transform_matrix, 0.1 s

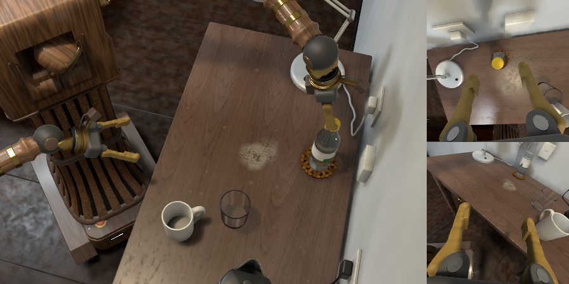R 345 93 143, 21 87 -44, 97 -23 0, 100. L 589 533 283, 18 23 -96, 79 -61 1, 77. Camera 1042 -48 1332, -43 24 -87, 49 87 0
right matrix: 0.103 0.973 0.208 0.345 0.427 -0.232 0.874 0.093 0.898 -0.001 -0.439 0.143; gripper: 0.100
left matrix: 0.580 0.794 0.183 0.589 0.760 -0.608 0.231 0.533 0.294 0.005 -0.956 0.283; gripper: 0.077

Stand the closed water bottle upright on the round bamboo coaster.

right matrix: 0.103 0.973 0.208 0.345 0.427 -0.232 0.874 0.093 0.898 -0.001 -0.440 0.143
left matrix: 0.580 0.795 0.178 0.581 0.761 -0.607 0.230 0.524 0.291 0.002 -0.957 0.321
